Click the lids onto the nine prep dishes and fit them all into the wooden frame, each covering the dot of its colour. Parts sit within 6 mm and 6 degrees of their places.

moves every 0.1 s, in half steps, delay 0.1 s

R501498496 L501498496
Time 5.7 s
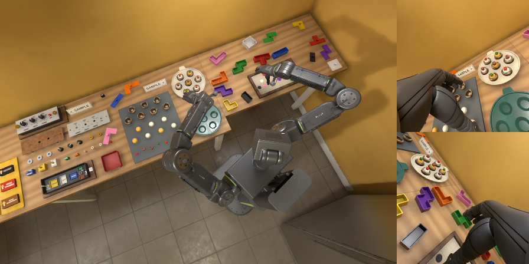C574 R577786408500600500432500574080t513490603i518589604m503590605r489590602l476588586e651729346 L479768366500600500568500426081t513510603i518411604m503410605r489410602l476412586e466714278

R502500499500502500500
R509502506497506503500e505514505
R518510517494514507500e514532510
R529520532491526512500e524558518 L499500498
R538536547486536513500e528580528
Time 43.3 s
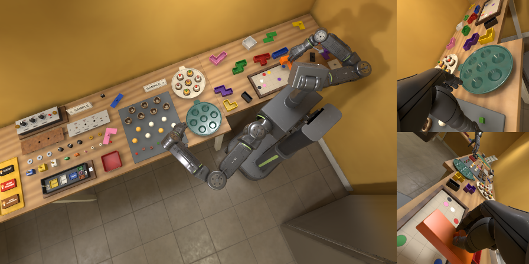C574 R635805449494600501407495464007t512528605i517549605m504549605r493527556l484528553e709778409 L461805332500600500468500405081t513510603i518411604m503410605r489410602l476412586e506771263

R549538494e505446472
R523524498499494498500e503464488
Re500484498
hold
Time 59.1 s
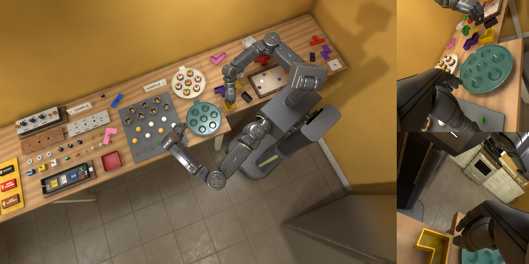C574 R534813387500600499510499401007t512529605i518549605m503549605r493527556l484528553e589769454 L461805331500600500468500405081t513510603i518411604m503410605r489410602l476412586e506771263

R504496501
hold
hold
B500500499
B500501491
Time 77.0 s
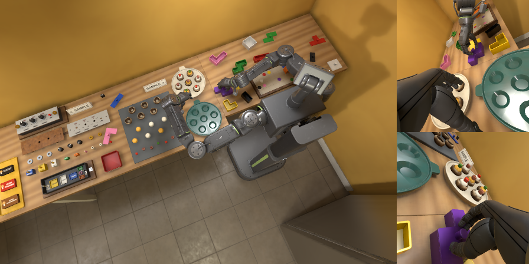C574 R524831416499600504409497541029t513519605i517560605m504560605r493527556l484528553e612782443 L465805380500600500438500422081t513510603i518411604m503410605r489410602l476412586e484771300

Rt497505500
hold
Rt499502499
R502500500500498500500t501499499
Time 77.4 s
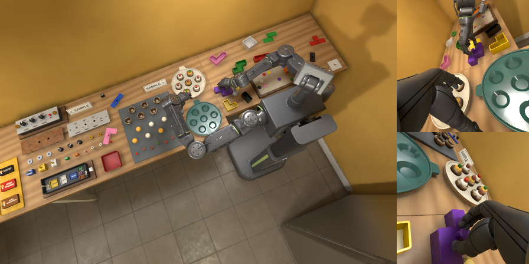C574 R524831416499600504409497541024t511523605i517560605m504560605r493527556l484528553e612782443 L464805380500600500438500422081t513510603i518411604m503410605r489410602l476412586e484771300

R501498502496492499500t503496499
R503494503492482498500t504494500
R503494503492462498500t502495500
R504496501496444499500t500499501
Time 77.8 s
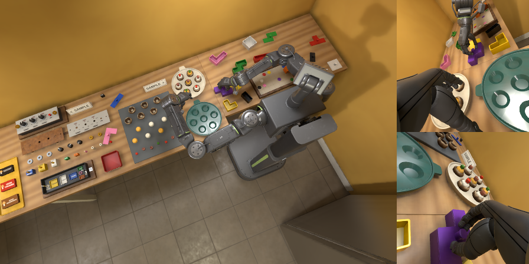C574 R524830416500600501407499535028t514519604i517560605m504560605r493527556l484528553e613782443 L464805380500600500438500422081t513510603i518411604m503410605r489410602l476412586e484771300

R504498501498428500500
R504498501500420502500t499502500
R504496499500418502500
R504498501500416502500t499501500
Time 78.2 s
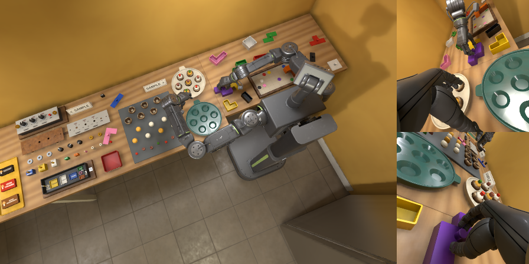C574 R525830416500600500400500494028t513519604i517560605m504560605r493527556l484528553e617781445 L464805380500600500438500422081t513510603i518411604m503410605r489410602l476412586e484771300

R504498501500416502500
R502500499500416502500
R502498499500420502500
R502498499500424500500
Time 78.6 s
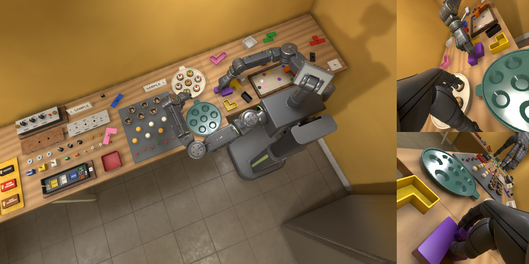C574 R525830416500600500415500448027t513520605i517560605m504560605r493527556l484528553e617782445 L464805380500600500438500422081t513510603i518411604m503410605r489410602l476412586e484771300

R504498499500440500500
R503498497500458500500
R504498499502478500500
hold
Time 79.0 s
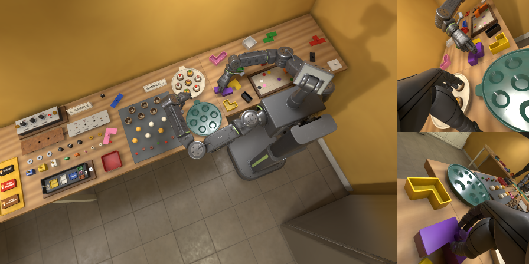C574 R525830416500600499437499422027t513520605i517560605m504560605r493527556l484528553e612785442 L464805380500600500438500422081t513510603i518411604m503410605r489410602l476412586e484771300

hold
R502500499500500500500
hold
Rt500507500i500493500m500494500
Rt500510500i501492501m500490500
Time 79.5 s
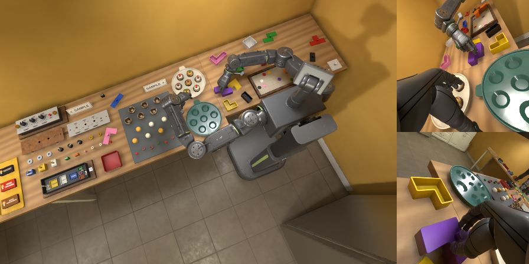C574 R525830416500600500439500421027t513520605i517560605m504560605r493527556l484528553e611785441 L464805380500600500438500422081t513510603i518411604m503410605r489410602l476412586e484771300

Ri501492500m500490500
Ri500494500
hold
Rt500504499m499497499
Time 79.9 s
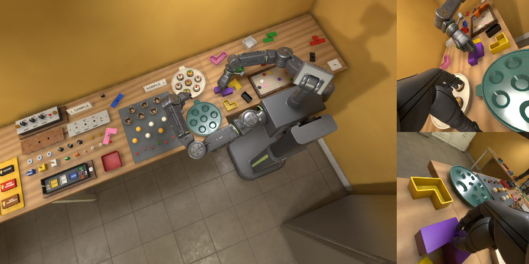C574 R525830416500600500439500421010t513528605i518551606m504551606r493527556l484528553e611785441 L464805380500600500438500422081t513510603i518411604m503410605r489410602l476412586e484771300

Rt500505499m499495499
Rt500507498m500494498
Rt500508498m501493498
Rm501493497
Rt500508498m501493496
hold
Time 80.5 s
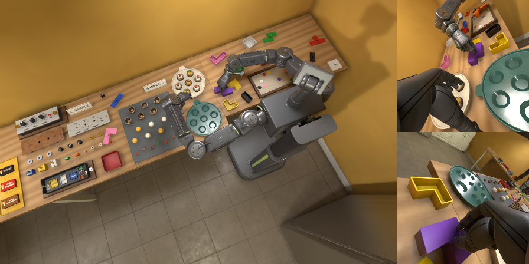C574 R525830416500600500439500421007t513529605i518550606m503549606r493527556l484528553e611785441 L464805380500600500438500422081t513510603i518411604m503410605r489410602l476412586e484771300

hold
hold
R502478499
R502456499e497468505
R500418498e496436509
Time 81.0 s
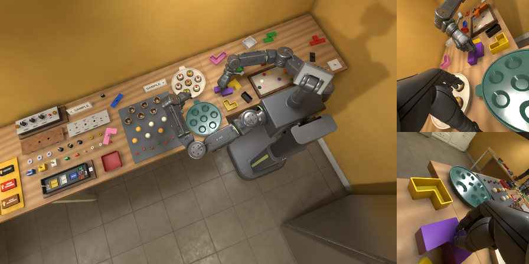C574 R525829416500600500439500421007t513530605i518550606m503549605r493527556l484528553e611785441 L464805380500600500438500422081t513510603i518411604m503410605r489410602l476412586e484771300

R502392499e493414511
R508380500e503406511
R520390501e514418512 Le500502500
R544420507e536444519
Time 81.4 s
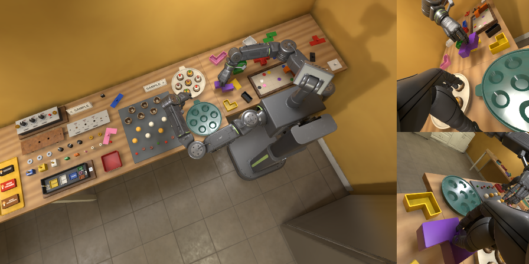C574 R525811416500600500439500421007t514530605i518550606m503549605r493527556l484528553e611772443 L464805380500600500438500422081t513510603i518411604m503410605r489410602l476412586e484771300

R572456510498498501500e561476529
R605482518e593496540
R629494522498498501500e618502540 Le500500502
R645498524500498502500e635506536
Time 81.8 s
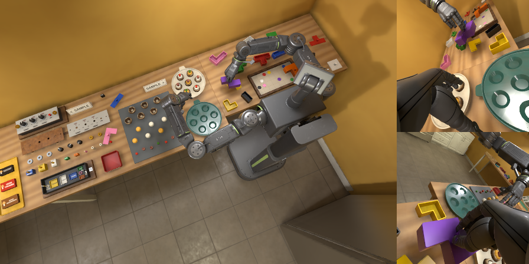C574 R538804418499600499439499421007t514530605i518550606m503549605r493527556l484528553e621765448 L464805380500600500438500422081t513510603i518411604m503410605r489410602l476412586e484771300

R651500523500496502500e644508525
R653498522e647512514
R653500522498496500500e646514501
R653500524498496500500e651512488
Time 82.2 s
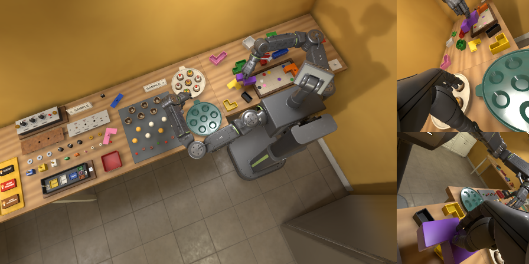C574 R563803423497600499441498420007t514530605i518550606m503549605r493527556l484528553e646766453 L465805380500600500438500422081t513510603i518411604m503410605r489410602l476412586e484771300

R653502524e648510475
R655500524498496500500e652508461
R655502524e647510448
R655502524500496500500e644502435
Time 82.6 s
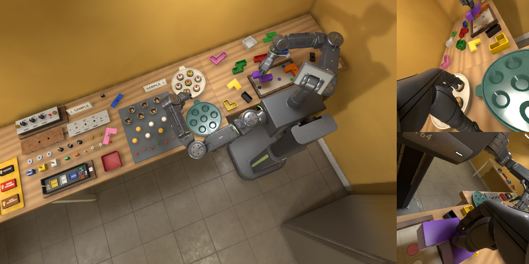C574 R589803427496600499442497419007t514530605i518550606m503549605r493527556l484528553e672768450 L465805380500600500438500422081t513510603i518411604m503410605r489410602l476412586e484771300

R651506523e634492424
R637520522498496500500e618496424
R619536517e593504426
R589546514498498500500
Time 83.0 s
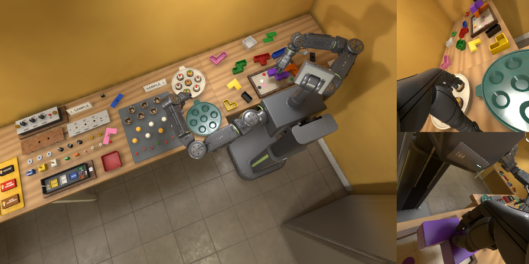C574 R613805431495600498443496418007t514530605i518550606m503549605r493527556l484528553e696767437 L465805380500600500438500422081t513510603i518411604m503410605r489410602l476412586e484771300

R560542509
R532528504
hold
hold
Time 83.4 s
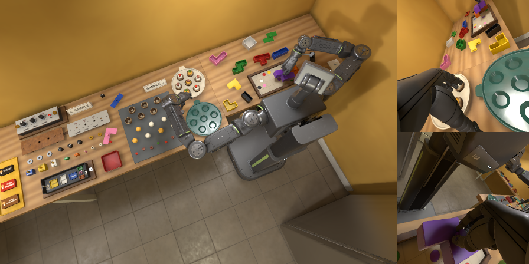C574 R623812432495600497444495418007t514530605i518550606m503549605r493527556l484528553e705769429 L465805380500600500438500422081t513510603i518411604m503410605r489410602l476412586e484771300

hold
hold
hold
hold
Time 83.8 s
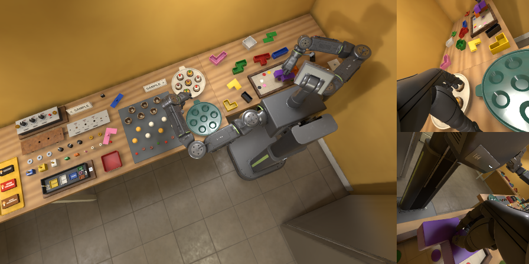C574 R623812432496600498444496417007t514530605i518550606m503549605r493527556l484528553e705769429 L465805380500600500438500422081t513510603i518411604m503410605r489410602l476412586e484771300

R502518500500488498500
R502538500500478494500e475504525
R501554502500472492500e472502530
R501556502500476492500e468498529
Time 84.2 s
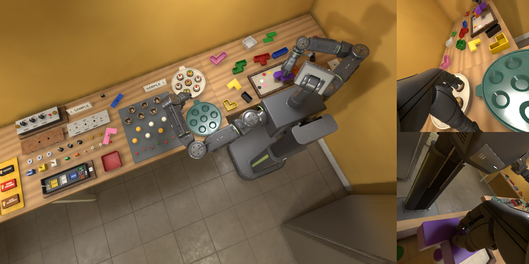C574 R623816432498600497450496413007t514530605i518550606m503549605r493527556l484528553e703770430 L465805380500600500438500422081t513510603i518411604m503410605r489410602l476412586e484771300

R502552500e479496519
R503546497
R503536495
R503522495
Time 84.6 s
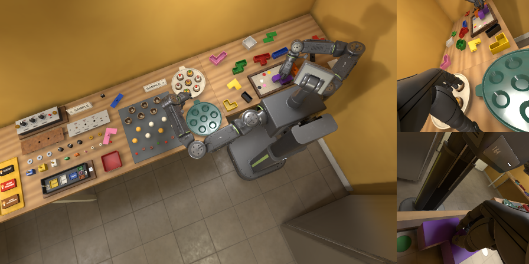C574 R623825433501600497458498409007t514530605i518550606m503549605r493527556l484528553e699770434 L465805380500600500438500422081t513510603i518411604m503410605r489410602l476412586e484771300

R503510497
hold
R502500499
hold
hold
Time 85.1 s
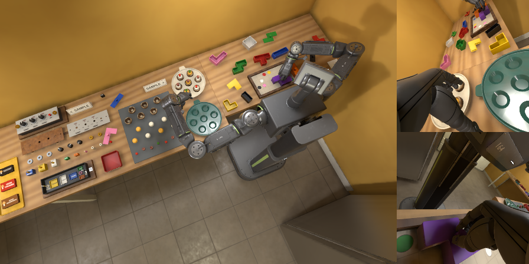C574 R624827432501600497457498410007t514530605i518550606m503549605r493527556l484528553e699771434 L465805380500600500438500422081t513510603i518411604m503410605r489410602l476412586e484771300

hold
hold
R501500496
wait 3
Rt499494500i500507500m500507500
Rt498481499i500508500m500508499
Rt499483498i500508500m501508499
Rt499485498i500506500m500510499
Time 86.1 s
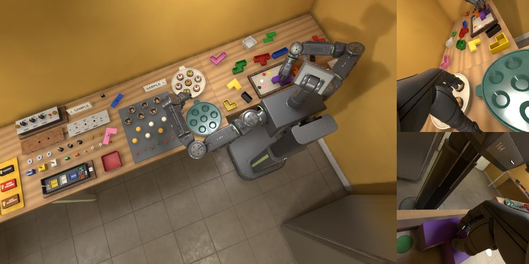C574 R624827432501600497457498410022t513520605i518556606m503555604r493527556l484528553e699771434 L465805380500600500438500422081t513510603i518411604m503410605r489410602l476412586e484771300

R502500500t500499500i500503500m500505501
Rt500505501
Rt500507501m500499501
Rt500505501
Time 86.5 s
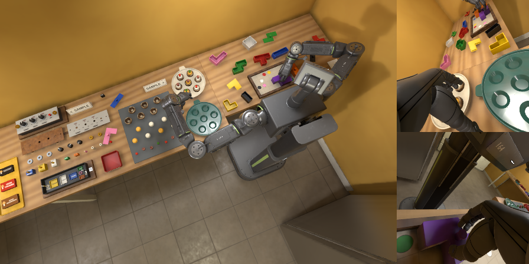C574 R624827432501600497457498410032t513516604i518560606m504561605r493527556l484528553e699771434 L465805380500600500438500422081t513510603i518411604m503410605r489410602l476412586e484771300

hold
hold
Rt500501500
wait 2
L512498503t500495501i500505501m500506500r500506500l500504502
L524500510502502500500t500489501i500511501m500511500r500511500l500508504
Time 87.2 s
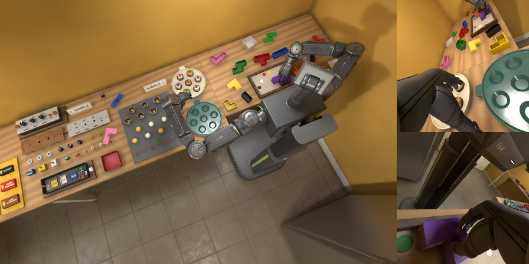C574 R624827432501600497457498410028t513520605i518560606m504560605r493527556l484528553e699771434 L465805380500600500438500422081t513510603i518411604m503411605r489410602l476412586e484771300

L547502520504504499500t500489501i500512501m500512500r500512500l500508504e501492494
L567504531508506500500t500488500i500512500m500512500r500512500l500506503
L590508543511508499500t500496500i500501500m500501500r500506500l501505502
L609508552513510497500t501482500i500508500m500505500r500506500l501507502
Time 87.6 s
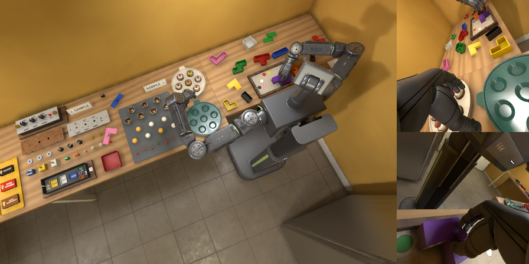C574 R624827432501600497457498410027t513520605i518560606m504560605r493527556l484528553e699771434 L473805384500600503436502423059t513497605i518426606m503425605r490425602l476421590e484770299

L620510557516512496500t500497500i500503500m500504500r500503500l500502501
L625510560519514497500t500498500r500503500l500504501
L625512560522516495500t500494499i500504500m500503500l500502500
L627512560524516494500t500502500i500501500l500501500
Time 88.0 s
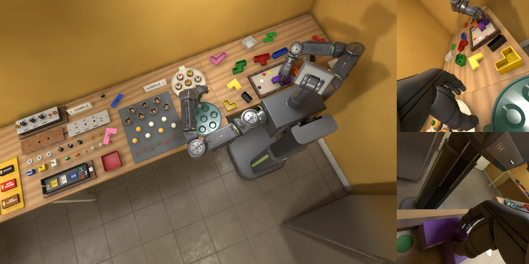C574 R624827432501600497457498410027t513520605i518560606m504560605r493527556l484528553e699771434 L493807394502599512431510429049t513491605i518429606m503429605r490429602l477426592e483770301

L625512560524518494500l500501500
L625512560524518494500
L627514560522518493500i500499500l500501500
L627518560521516491500
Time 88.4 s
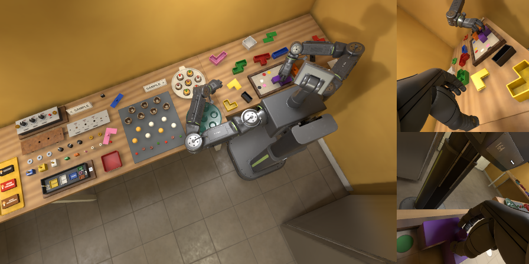C574 R624827432501600497457498410027t513520605i518560606m504560605r493527556l484528553e699771434 L514810405507597524424521438049t513491605i518431606m503429605r490429602l477428592e480769308

L625534560518514492500
L621554559518512492500e475508617
L611576552514510495500e482512623
R500500498 L594586544512508495500
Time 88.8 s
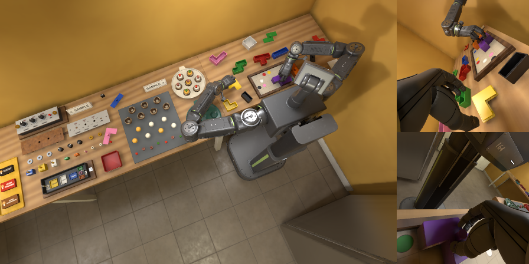C574 R624827432501600497457498410027t513520605i518560606m504560605r493527556l484528553e699771434 L535816416513593533421530447050t513492605i518430606m503429605r490429602l477428592e475769324

L569576529509506496500
L547554518
L525530508504502499500
hold
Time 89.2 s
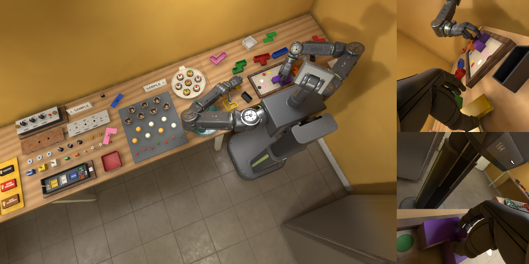C574 R624828432501600497457498410027t513520605i518560606m504560605r493527556l484528553e699771434 L547828421516592536420534451050t513492605i518430606m503429605r490429602l477428592e474773341

hold
hold
hold
Lt500496500i500498500m500498500r500513500l499508501
Lr498511501l499516501
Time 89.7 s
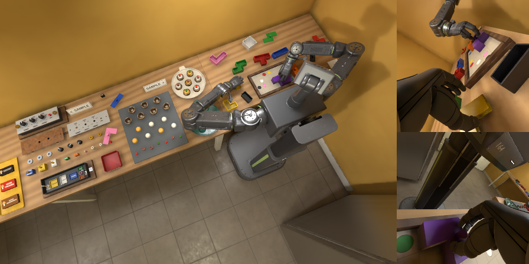C574 R624828432501600497457498410027t513520605i518560606m504560605r493527556l484528553e700771434 L547829422517591537420534451050t513492605i518430606m503429605r490429602l477428592e474774342

Lr499517497l499516501
Lr500516495l501515499
Lr502516494l504514497
Lr502514493l505514496
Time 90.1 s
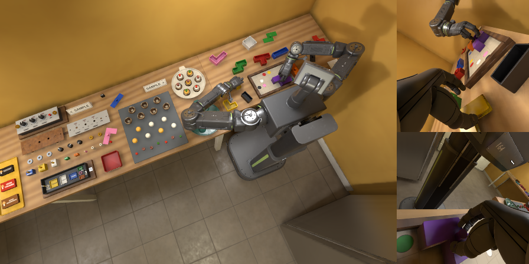C574 R624828432501600497457498410027t513520605i518560606m504560605r493527556l484528553e700771434 L547829422516591537420534451048t513488605i518428606m503428605r489450599l476447592e474774342

Lr502513492l505513495
Lr502513491l505512494
Lr502512490l504512493
Lr502511489l504510492
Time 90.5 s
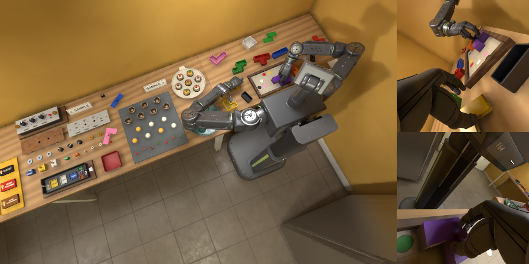C574 R624828432501600497457498410027t513520605i518560606m504560605r493527556l484528553e699771434 L547829422516591537420534451047t513488605i518428606m503428605r491467589l482464586e474774342

Lr501509488l503507493
Lr501507490l503504494
Lr500504491l502502495
Lr500502493l502501495
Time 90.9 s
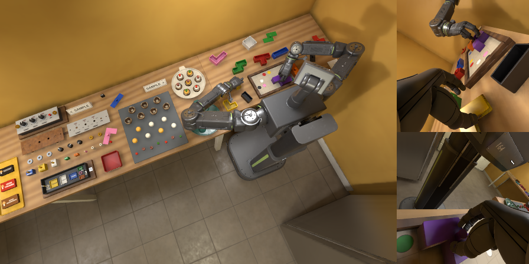C574 R624828432501600497457498410027t513520605i518560606m504560605r493527556l484528553e699771434 L547829422516591537420534451047t513488605i518428606m503428605r493477576l484474577e474774342

Lr500500494l502501496
Lr500499495l502501495
Lr500499495l502501495
Lr500499495l502500495
Lr500499495l502500495
Lr499498495l502500496
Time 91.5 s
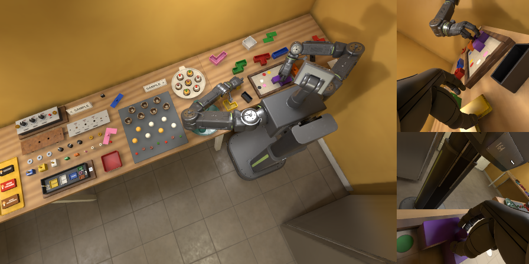C574 R624828432501600497457498410027t513520605i518560606m504560605r493527556l484528553e699771434 L547829422516591537420534451048t513488605i518428606m503428605r493477566l485476568e474774342

Lr499498496l501500495
Lr499498496l501499496
L502506500500502500500r500498496l501499496
L500518508498504500500r500497496l501499496
L501530513496506499500l501499495
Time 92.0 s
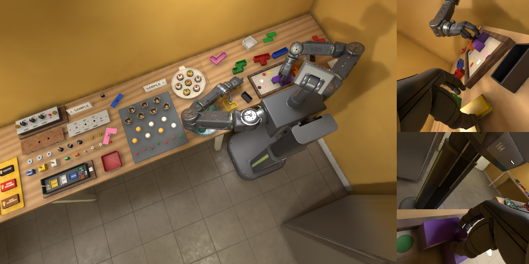C574 R624828432501600497457498410027t513520605i518560606m504560605r493527556l484528553e699771434 L547830422517591537420534451048t513488605i518428606m503428605r493475559l484475562e474774343

L502536515l501499496
L505534512l501499496
L506528510l500498496
L505518505l500498496
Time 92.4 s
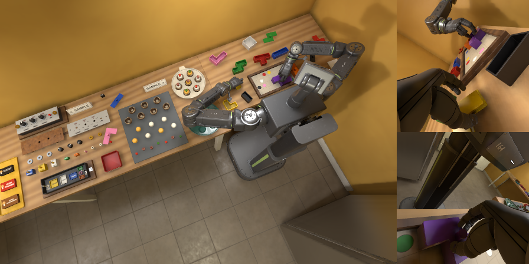C574 R624828432501600497457498410027t513520605i518560606m504560605r493527556l484528553e699771434 L548835424518592535418534453048t513488605i518428606m503428605r493472556l484474557e475775348

Ll500498496
hold
hold
L500502500
